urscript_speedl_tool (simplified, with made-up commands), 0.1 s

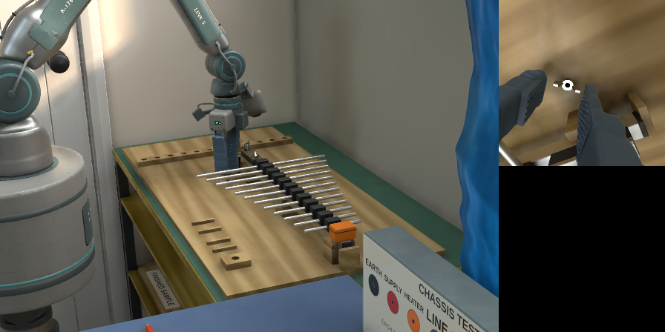R -74 657 1874, 0 100 0, 38 0 92, 38. Base. Camera 707, -2 33 94, 100 5 0

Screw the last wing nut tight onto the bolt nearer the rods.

speedl(in_tool([-0.002, 0.000, 0.061, 0.00, 0.00, 0.00]), a=5)
rq_move(149)
set_base([0.000, 0.000, 0.00])
